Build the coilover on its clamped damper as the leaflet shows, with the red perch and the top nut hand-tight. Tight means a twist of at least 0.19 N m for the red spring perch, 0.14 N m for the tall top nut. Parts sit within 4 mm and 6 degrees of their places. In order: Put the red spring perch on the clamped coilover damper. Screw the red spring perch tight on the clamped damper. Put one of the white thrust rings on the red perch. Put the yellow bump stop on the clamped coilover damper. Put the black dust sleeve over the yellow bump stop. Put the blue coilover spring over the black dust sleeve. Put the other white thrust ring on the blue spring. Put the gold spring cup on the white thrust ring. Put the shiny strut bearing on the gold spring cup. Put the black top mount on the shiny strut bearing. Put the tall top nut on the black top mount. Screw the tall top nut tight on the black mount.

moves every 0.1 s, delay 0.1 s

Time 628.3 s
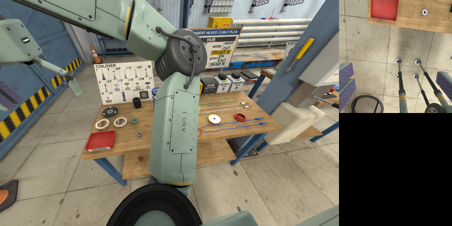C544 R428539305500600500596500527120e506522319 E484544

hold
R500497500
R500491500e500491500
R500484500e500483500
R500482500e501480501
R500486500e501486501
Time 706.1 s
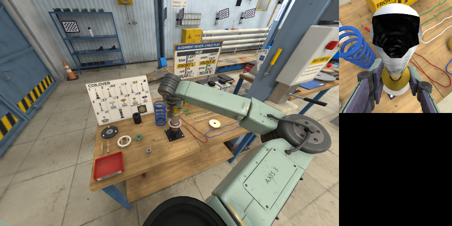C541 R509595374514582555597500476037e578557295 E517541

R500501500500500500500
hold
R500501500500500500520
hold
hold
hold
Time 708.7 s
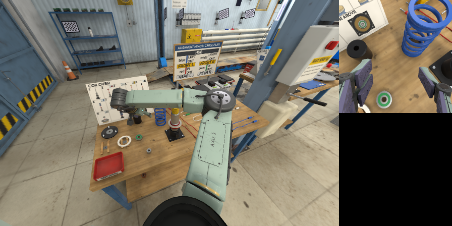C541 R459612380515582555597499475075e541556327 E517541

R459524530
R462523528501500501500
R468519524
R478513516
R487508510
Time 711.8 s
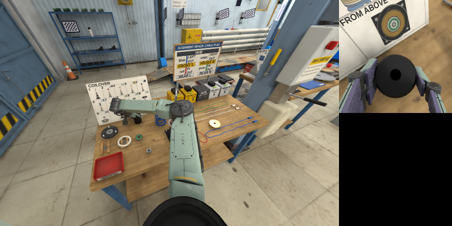C541 R440639405514582555597500474056e513573336 E517541

R502471499
R506461497e507482498
R511454493e514479496
R516450491
R519449489
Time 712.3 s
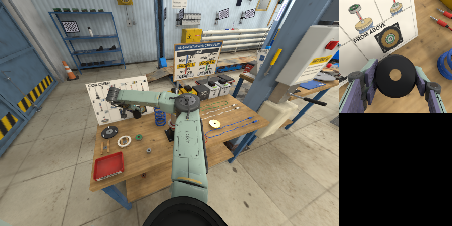C541 R443620403514582556597501475056e517566335 E517541

R520449488
R521448487
R521448487
R521450487e518477488
R523451488e519479487
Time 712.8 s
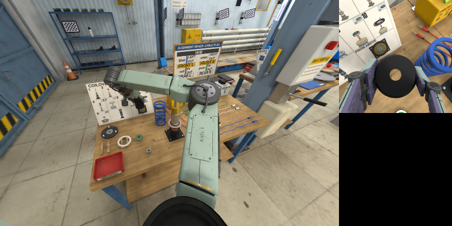C541 R454594396514582556597501475056e528551330 E517541

R525452488e520479485
R528452487500500499500e521479483
R530453486
R533456487
R535458487499500500500
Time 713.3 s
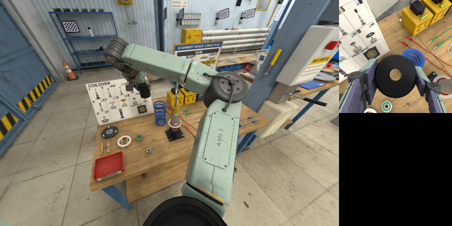C541 R468569389514582556597500475056e539540321 E517541

R537459487
R538460486
R540464486
R544468485e528496477
R546478485500500500500
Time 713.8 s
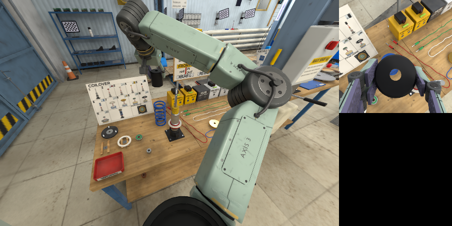C541 R487549382514582555597500476056e551533310 E517541

R547487485
R542497486
R532505489
R520511493
R509514497
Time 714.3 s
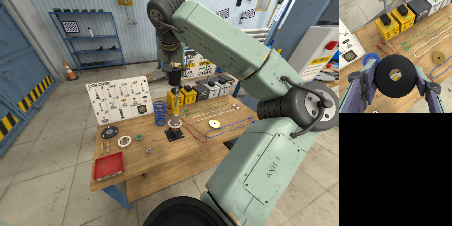C541 R508546375513582556597501476056e566536298 E517541

R503511500
hold
hold
hold
R499505499
R499511499
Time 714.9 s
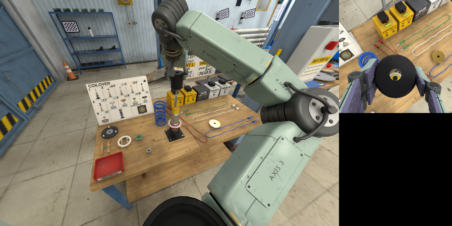C541 R509549374514582555597500476056e569538296 E517541

R499522500
R500531500e508518502
R500535500
R500533500
R500526499
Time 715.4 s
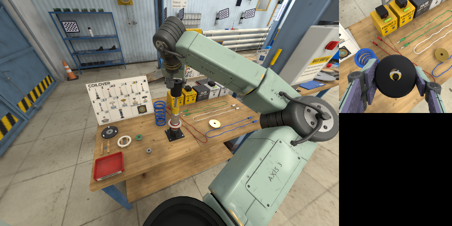C541 R509561374514582556597500476056e572544297 E517541

R500520499
R500519500
R500524500
R500531500
R500535500e506519501
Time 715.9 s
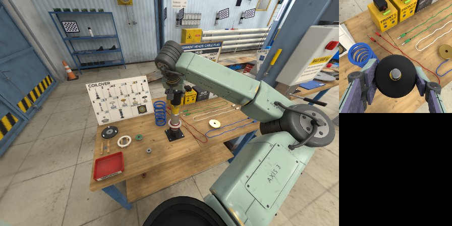C541 R509573374514582555597500476056e575550296 E517541

R500532500
R500526500
R500519499
R500516499
R500514500
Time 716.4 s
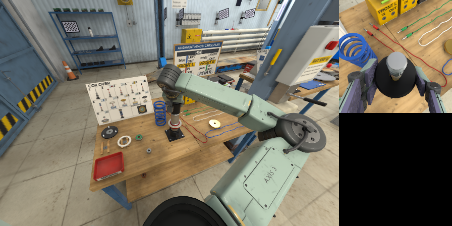C541 R509588374514582556597500476056e577557296 E517541

R500515500
R500513500
R500510500
R500506500
hold
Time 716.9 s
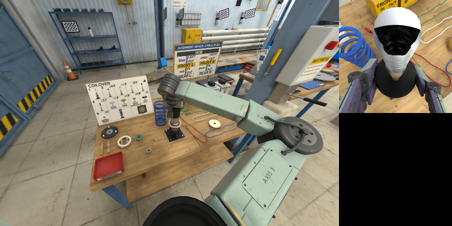C541 R509595374514582555597500476056e578560296 E517541

hold
R500500500500500500518
hold
hold
hold
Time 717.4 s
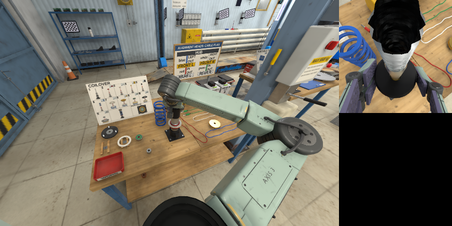C541 R509596374514582556597500476063e578561296 E517541

hold
hold
R500500499
R499499495
R497496488
R494491478e502497496
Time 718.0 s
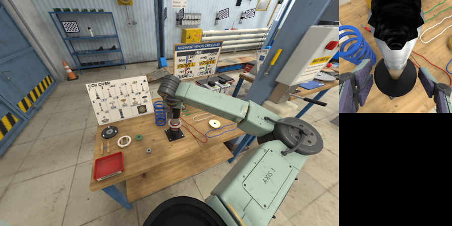C541 R509596373514582556597500476074e578561296 E517541

R490488470500500500528
R481488472
R471489480501500499500
R458492493
R450495505502500499500
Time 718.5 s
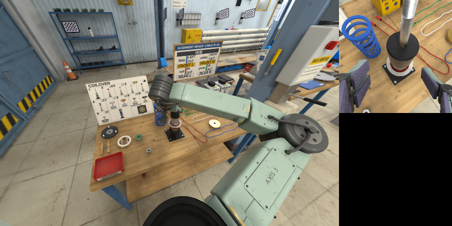C541 R501590361514581557597500476086e576556297 E517541

R452501519502501499500e458490540
R459508531503501500500
R470515542503500500500
R483519548503500500500
R498519547503500500500
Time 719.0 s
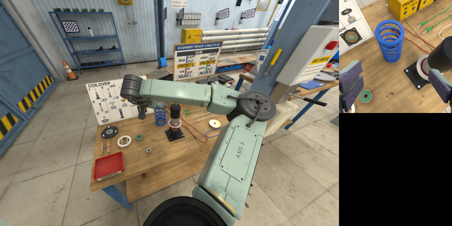C541 R479592372516579559597500475102e557551315 E517541

R508516539
R511511527502499500500
R509507517
R505503508
R503501504501500500500
